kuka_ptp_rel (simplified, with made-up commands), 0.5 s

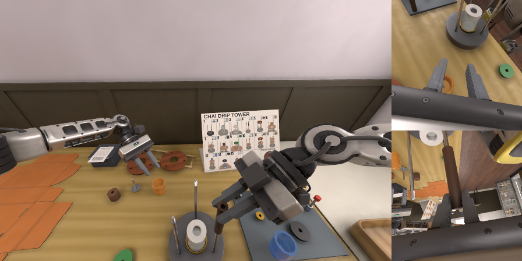R joints 114 44 -116 128 -36 38 -63, 266 -3 279, -32 69 -65, -91 -42 0, 19. L joints 77 60 -92 79 -44 85 -104, 414 248 167, -32 -69 -64, -90 43 -1, 33. Torso joints 457. Base. Camera 127 19 551, 82 18 -54, 21 -98 0

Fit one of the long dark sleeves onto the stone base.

R: PTP_REL {A1 -12.16, A2 -3.54, A3 -7.47, A4 -3.44, A5 -8.20, A6 -8.93, A7 -7.17}
R: GRIP(10.7)
